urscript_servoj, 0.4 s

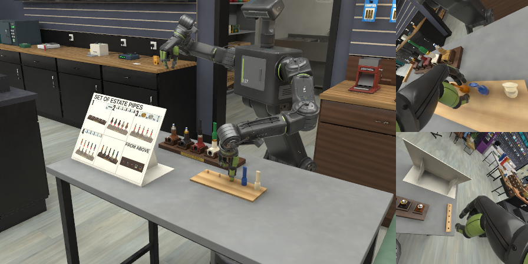R joints 110 73 -70 128 -92 96 -126, 382 -277 353, 0 0 -100, 100 0 0, 6, tips 15 32 124, 15 62 125, 7 44 74, -10 40 66, -21 39 59. L joints 62 47 -68 68 106 -98 -112, 452 299 31, 0 0 -100, 65 76 1, 29, tips 15 -25 124, 24 -69 125, 7 -69 125, -10 -40 66, -22 -39 60. Torso joints 471. Base. Camera 1250 1250 642, -53 -78 -34, -83 56 1
servoj([1.9141, 1.2662, -1.2224, 2.2323, -1.6056, 1.6749, -2.1931]) # right
rq_move(239) # right
set_thumb([0.015, 0.032, 0.124]) # right
set_index([0.015, 0.062, 0.125]) # right
set_middle([0.007, 0.044, 0.074]) # right
set_ring([-0.010, 0.040, 0.066]) # right
set_little([-0.021, 0.039, 0.059]) # right
servoj([1.0831, 0.8230, -1.1941, 1.1798, 1.8585, -1.7019, -1.9580]) # left
rq_move(179) # left
set_thumb([0.015, -0.025, 0.124]) # left
set_index([0.024, -0.069, 0.125]) # left
set_middle([0.007, -0.069, 0.125]) # left
set_ring([-0.010, -0.040, 0.066]) # left
set_little([-0.022, -0.039, 0.060]) # left
set_torso([0.471])
set_base([0.000, 0.000, 0.0000])

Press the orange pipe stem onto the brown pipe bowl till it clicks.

rq_move(240) # right
set_thumb([0.015, 0.031, 0.124]) # right
set_index([0.015, 0.062, 0.126]) # right
set_little([-0.021, 0.040, 0.059]) # right
servoj([1.0817, 0.8221, -1.1941, 1.1764, 1.8573, -1.7007, -1.9615]) # left
rq_move(201) # left
set_thumb([0.015, -0.031, 0.123]) # left
set_index([0.024, -0.064, 0.125]) # left
set_middle([0.007, -0.064, 0.125]) # left
set_ring([-0.010, -0.041, 0.066]) # left
set_little([-0.021, -0.039, 0.059]) # left
set_base([0.000, 0.000, -0.0003])
